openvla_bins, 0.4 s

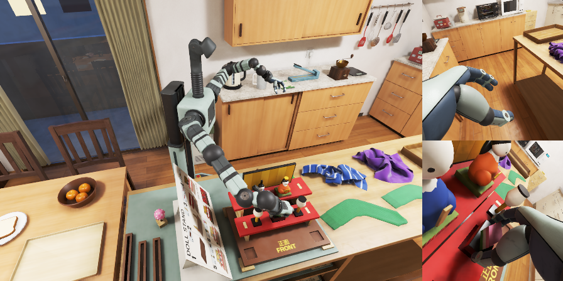R 283 307 897, 0 69 72, 97 -17 16, 54, tips 13 7 105, 20 73 106, 5 73 105, -9 37 47. L 488 -346 1512, 27 96 0, -93 26 -27, 50, tips 13 -8 105, 20 -71 106, 6 -71 106, -8 -34 55. Base. Camera 942, -3 -79 -62

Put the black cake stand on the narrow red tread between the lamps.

128 129 130 128 128 128 123 128 128 128 128 128 128 128 128 128 128 128 128 128 128 128 128 128 128 160 128 128 128 128 128 128 128 128 128 128 128 128 128 128 128
